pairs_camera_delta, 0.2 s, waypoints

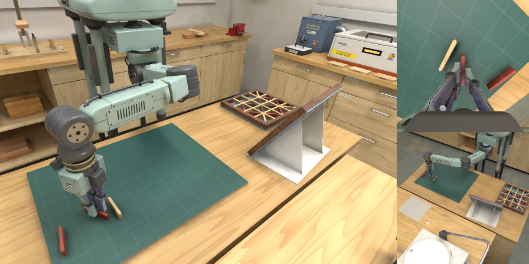R -264 192 608, -4 83 55, -32 51 -80, 7. Base. Camera 548, 4 -84 -55

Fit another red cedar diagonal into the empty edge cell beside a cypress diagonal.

position x=+3 y=-19 z=-8 grip=-7 | base forward=+0 left=+0 turn_left=+0.0
